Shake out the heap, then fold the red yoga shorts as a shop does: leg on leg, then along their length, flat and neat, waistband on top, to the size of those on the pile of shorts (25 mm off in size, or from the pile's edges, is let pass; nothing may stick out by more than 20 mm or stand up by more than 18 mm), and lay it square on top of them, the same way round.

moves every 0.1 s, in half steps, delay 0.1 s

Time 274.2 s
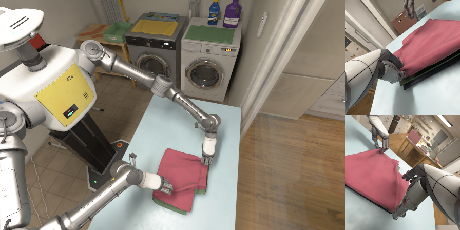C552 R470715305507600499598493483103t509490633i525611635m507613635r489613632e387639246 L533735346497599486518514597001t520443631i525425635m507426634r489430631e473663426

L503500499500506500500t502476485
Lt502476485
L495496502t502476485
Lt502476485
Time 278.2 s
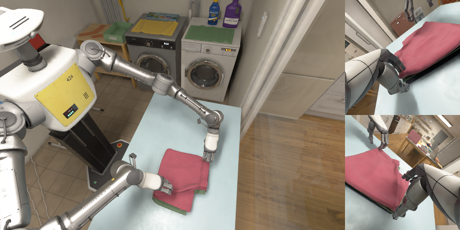C552 R470715305507600499598493483103t509490633i525611635m507613635r489613632e387639246 L535731351497599486521514597045t514480634i524418635m507419635r489418631e475661427

L496502500
L496508500
L495510502
L495510502
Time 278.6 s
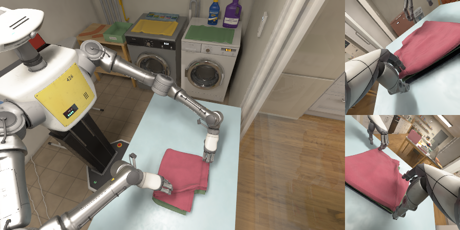C552 R470716305507600499598493483103t509490633i525611635m507613635r489613632e387639246 L535733350496599486521514597045t514480634i524418635m507419635r489418631e474661425

L495514502
L495514502
L494508504
L494498504
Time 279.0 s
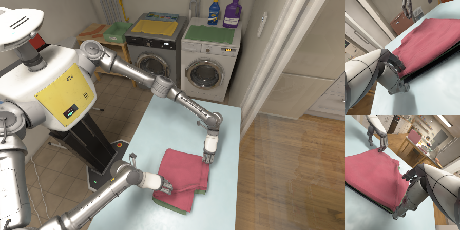C552 R470715305507600499598493483103t509490633i525611635m507613635r489613632e387639246 L535736350496599486521514597045t514480634i524418635m507419635r489418631e474661422

L495486502
L495474502
L496460505
L491454505
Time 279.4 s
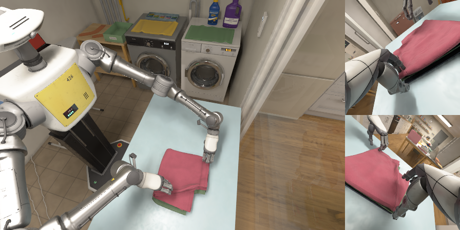C552 R470716305507600499598493483103t509490633i525611635m507613635r489613632e387639246 L535733350497599486521514597045t514480634i524418635m507419635r489418631e474661424

L472468510e503504555
L450488516
L439498522
L441500521
